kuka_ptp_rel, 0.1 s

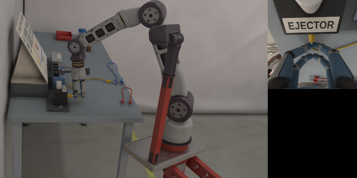R joints -37 20 107 -3 57 65, 709 284 899, -4 -9 -100, 90 -44 0, 0, tips 17 -7 145, 18 7 145, -18 7 146, -18 -7 146. Torso joints 283. Base. Camera -598 1149 1596, 68 -63 -38, -64 -76 13

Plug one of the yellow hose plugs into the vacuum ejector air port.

PTP_REL {A1 0.10, A2 -0.81, A3 -0.38, A4 0.03, A5 1.18, A6 -0.17}
GRIP(27.6)
SET_thumb({thumb_x 0.6, thumb_y -2.2, thumb_z 0.5})
SET_index({index_x 0.0, index_y 2.4, index_z 0.0})
